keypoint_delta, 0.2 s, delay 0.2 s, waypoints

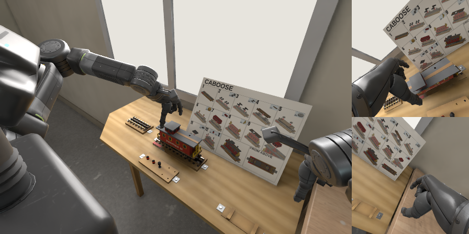R 287 389 266, 0 100 0, 64 0 77, 41, tips 15 8 124, 15 85 125, 7 43 74, -10 40 66, -22 39 60. L -31 418 597, -2 100 -1, -64 -2 -77, 69, tips 15 10 123, 16 -103 124, 6 -43 74, -10 -40 66, -21 -39 59. Base. Camera 586, -2 56 82, 100 3 0

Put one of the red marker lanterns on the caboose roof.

R498500501500500495507499501t499500500i500500500m500500500r500500499l500500499 L485484484529500524473498479t500475501i500526501m500500500r500500500l500500500 B500501500
